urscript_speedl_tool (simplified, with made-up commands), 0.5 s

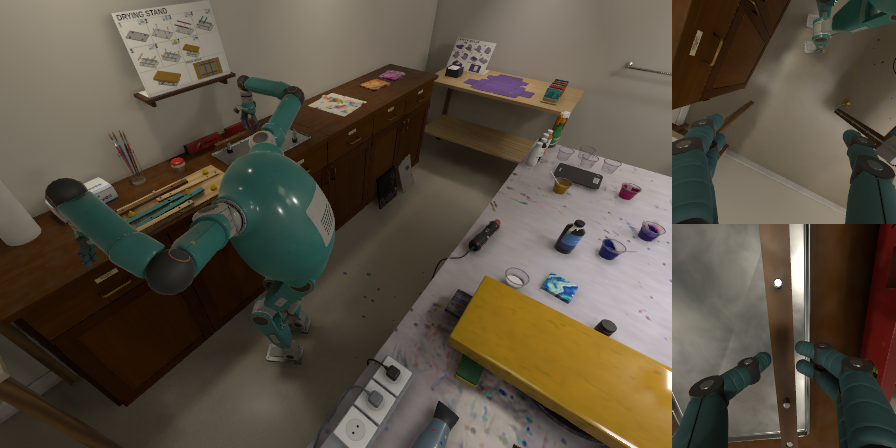R -453 785 1635, -3 100 1, -77 -3 64, 26, tips 0 -23 144, 12 20 146, -12 21 146. L -590 664 569, -1 100 0, 99 1 -16, 126, tips 0 75 145, 12 -74 146, -12 -74 147. Base. Camera 1007, 0 67 74, 100 0 0

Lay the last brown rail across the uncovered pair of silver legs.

right: speedl(in_tool([0.005, 0.002, -0.042, 0.00, 0.00, 0.00]), a=5)
right: rq_move(191)
right: set_thumb([0.000, -0.003, 0.001])
right: set_index([0.000, 0.005, 0.002])
right: set_middle([0.000, 0.004, 0.002])
left: speedl(in_tool([0.000, 0.000, 0.000, 0.00, 0.00, 0.00]), a=5)
left: rq_move(0)
left: set_thumb([0.000, 0.000, 0.000])
left: set_index([0.000, 0.000, 0.000])
left: set_middle([0.000, 0.000, 0.000])
set_base([0.000, 0.000, 0.000])
